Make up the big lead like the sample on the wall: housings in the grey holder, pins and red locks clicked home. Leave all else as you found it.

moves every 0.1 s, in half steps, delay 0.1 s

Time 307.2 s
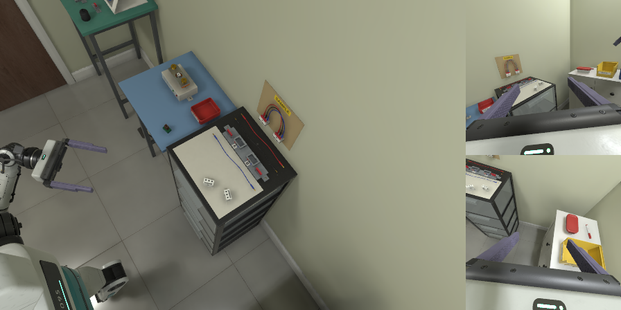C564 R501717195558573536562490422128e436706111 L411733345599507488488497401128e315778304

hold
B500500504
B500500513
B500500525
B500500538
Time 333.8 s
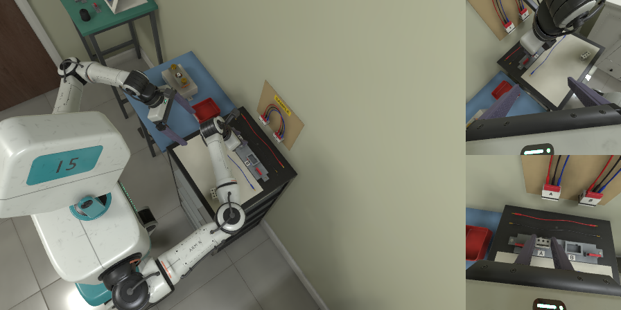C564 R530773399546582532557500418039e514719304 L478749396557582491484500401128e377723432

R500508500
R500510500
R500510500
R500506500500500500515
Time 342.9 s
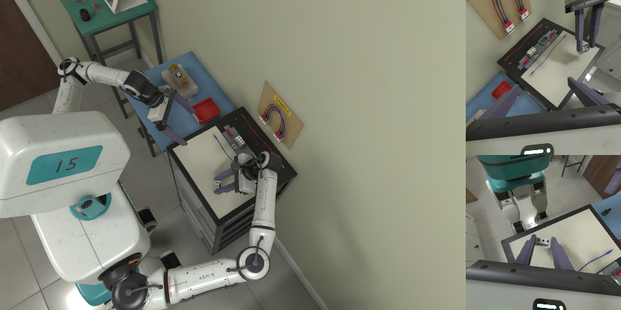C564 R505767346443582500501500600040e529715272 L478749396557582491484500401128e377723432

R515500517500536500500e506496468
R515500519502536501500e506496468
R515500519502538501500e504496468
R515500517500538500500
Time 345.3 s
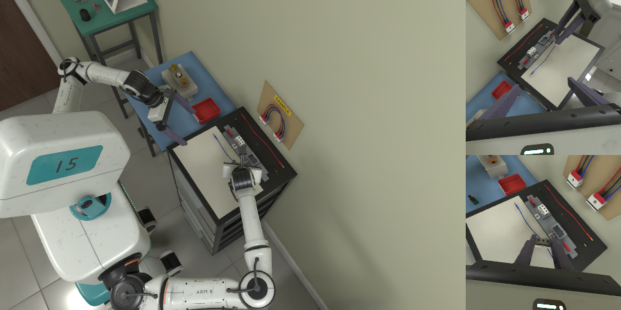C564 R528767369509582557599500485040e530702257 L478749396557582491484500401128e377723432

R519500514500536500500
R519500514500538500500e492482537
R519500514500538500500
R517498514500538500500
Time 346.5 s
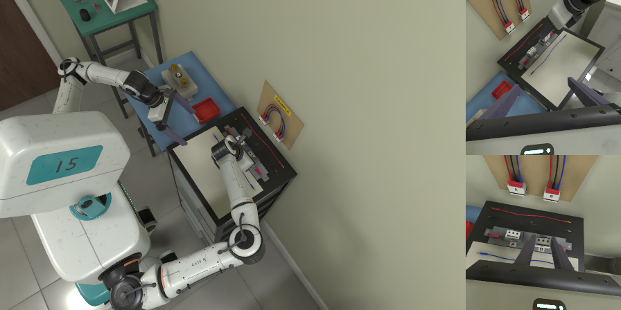C564 R540768379547582534559500419040e524698284 L478749396557582491484500401128e377723432

R508510507
hold
hold
hold
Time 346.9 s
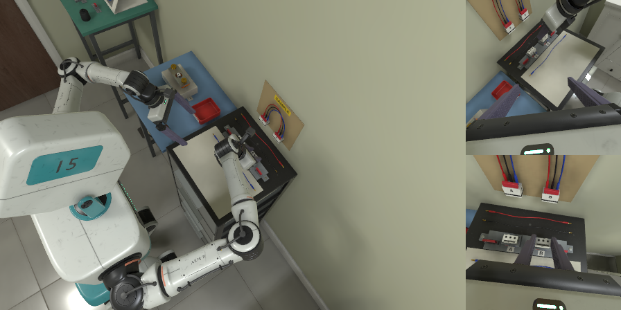C564 R543770381547582533557500418040e523700286 L478749396557582491484500401128e377723432

R500502500
R500504500
R501508498
R500510500
R500508500
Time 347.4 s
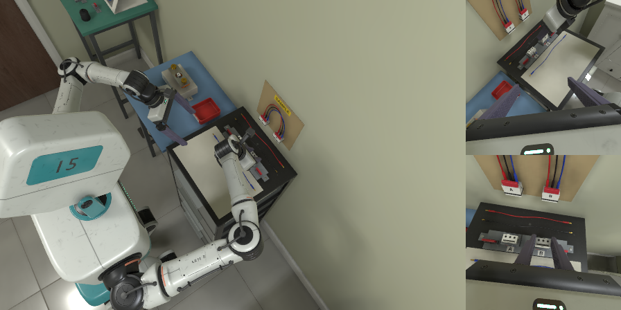C564 R543771380547582533557500418040e523700286 L478749396557582491484500401128e377723432

R500506500
hold
hold
R500500500
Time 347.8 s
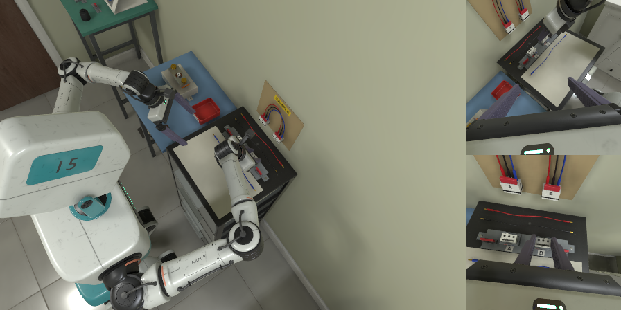C564 R543773380547582533557500418040e523701286 L478749396557582491484500401128e377723432

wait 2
R500502500
R500504500
R500508500
R500510500
R500510500
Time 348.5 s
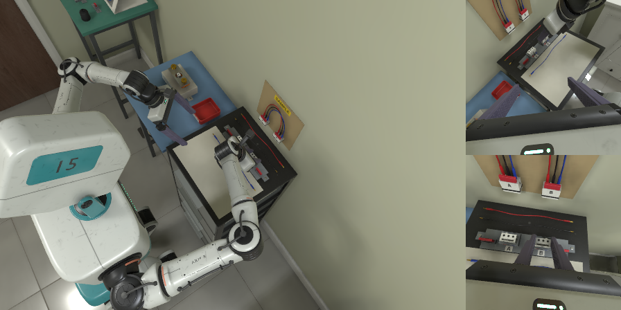C564 R543774380547582533557500418040e523702286 L478749396557582491484500401128e377723432

R500508500500500500515
hold
hold
hold
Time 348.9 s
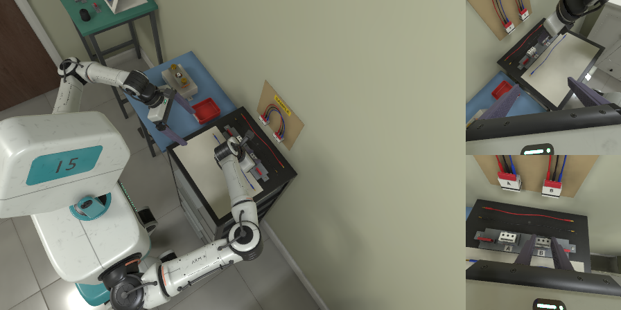C564 R543775380547582533557500418040e524702286 L478749396557582491484500401128e377723432

R500502500
hold
R498498499 L502500501500502500483
R495492496e498488499 L513504504
R492482493500500500497 L530510510499504497465
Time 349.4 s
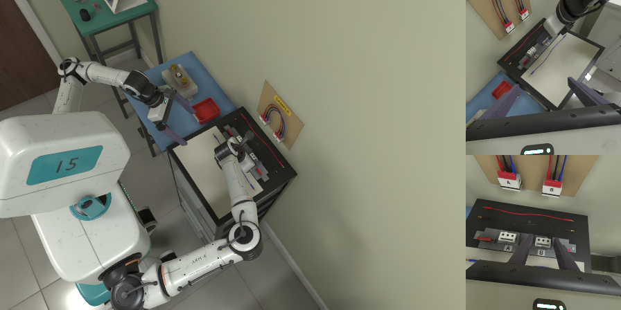C564 R542775380547582533557500418055e524702286 L478749396557582491484500401128e377723432

R485472487502498501500 L551516516499508496500
R483466482503496499500 L571520522498510493460
R486470479505488497500 L584522527498512493471
R493478477508480496491 L587526530499514491472
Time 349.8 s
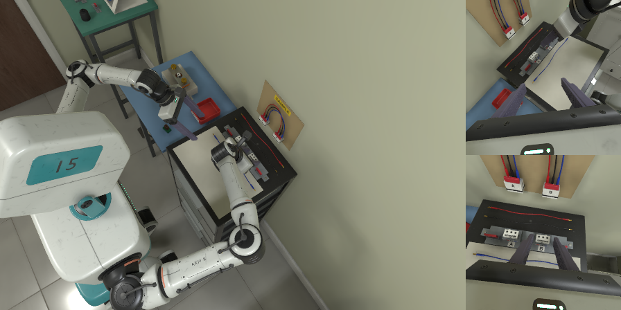C564 R539770378547581535558501419052e524698283 L489753399558580487478499402087e384727432

R500486475508474494500 L590526528499514491500
R502490475510470495496 L589524530499512491483
R502494473512468495500 L589524530499512491500
R502496473513468493496 L590526528499512491483
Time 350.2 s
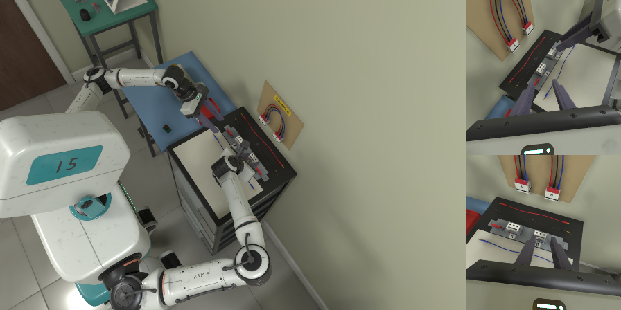C564 R539766372543576549573503431039e528698268 L508758406561577479468499405041e397732430

R502494473511470493500e506506420 L590526528499512491500
R502494473511470493496 L587524530499512491497
R500492473513468493500 L582524526499510491500
R501494471512468495496 L577526520499508491500
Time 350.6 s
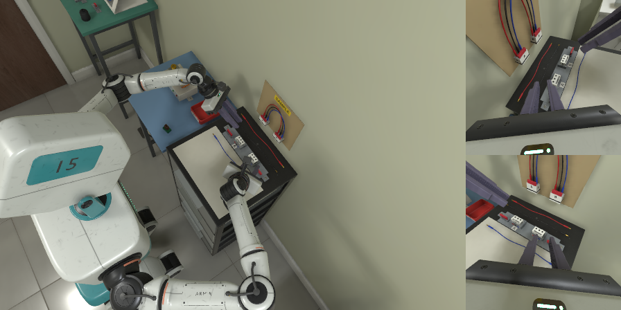C564 R539765367534570562586504448030e530700251 L525764411562573472460499409020e413735425

R501494471510468495500 L565530508500506494500
R498494472511470493500 L549532497
R498494472511470493500e486494451 L532524493501500498500
R498494474510472495500e486484460 L519516493
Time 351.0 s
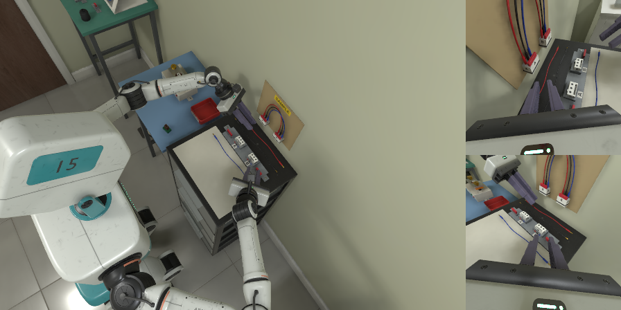C564 R539763361521563575596503471027e528703236 L541770414563570466454499411021e427736418

R502494482508480496500e490490474
R502496488506486495497e493502481
Re497506489
hold
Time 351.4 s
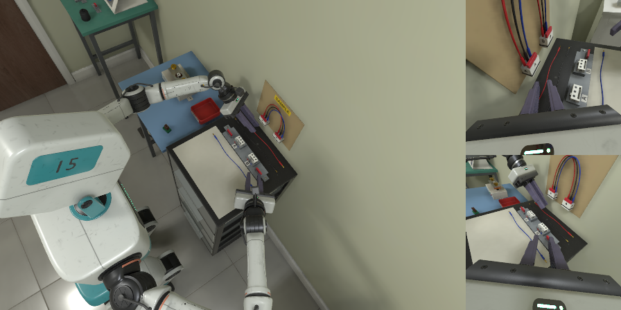C564 R539762355508556582599500490027e525701229 L544773412563570467454500411021e429736416

hold
hold
hold
L503506499
L508514496
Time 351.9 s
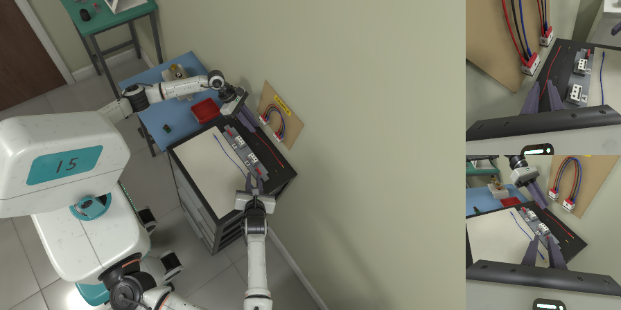C564 R539762355508556582600500490024e525702228 L544773412564570467454500411021e429736416

L510522495
L511526493
L508524494
L505518497
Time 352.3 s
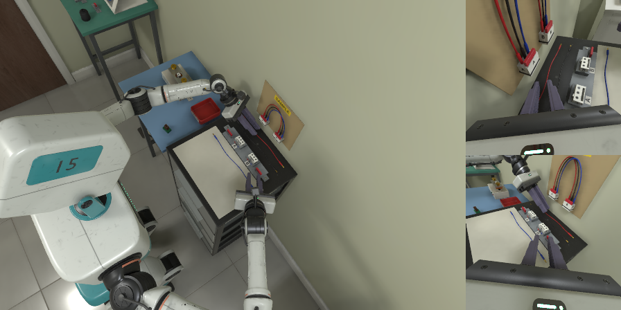C564 R539762355508556582600500490024e525702228 L546778411563570467454500411021e431737414

L503510499
L501504498
hold
hold
L500502500500500500486
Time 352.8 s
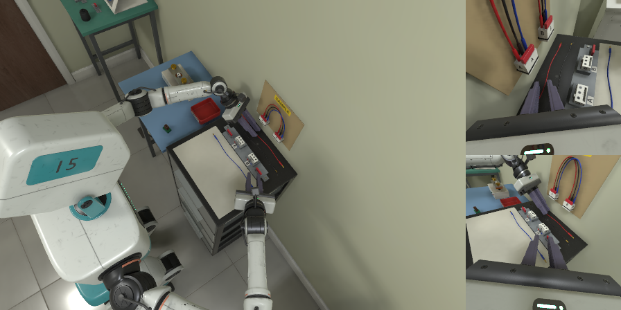C564 R539762355508556582600500490024e525702228 L546780411564570467454500411020e431738413

hold
hold
hold
L502502501500500500497
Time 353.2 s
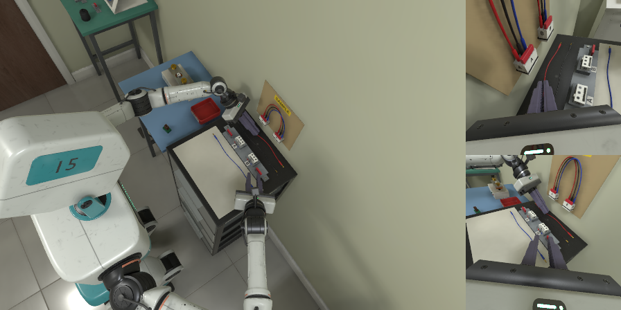C564 R539762355508556582600500490024e525702228 L546780411564570467454500411003e431738413

hold
L502502501500500500506
hold
hold
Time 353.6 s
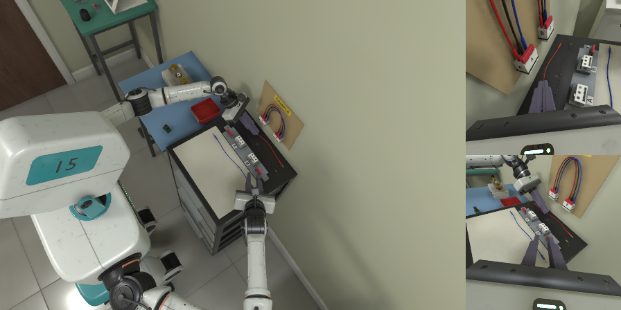C564 R539762355508556582600500490024e525702228 L546780411564569466454500411000e431738413

hold
hold
hold
hold
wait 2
